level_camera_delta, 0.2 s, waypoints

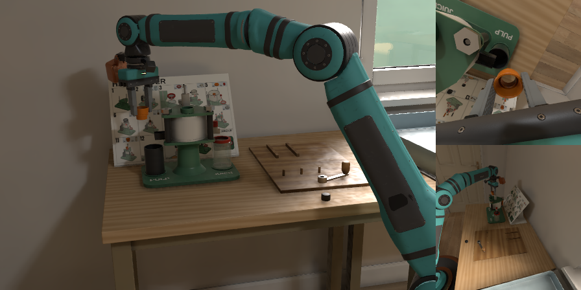R -231 288 1343, 0 100 0, -70 0 -72, 42. Camera 505, -1 29 96, 100 3 0

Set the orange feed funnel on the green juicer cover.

R542438498500506500493
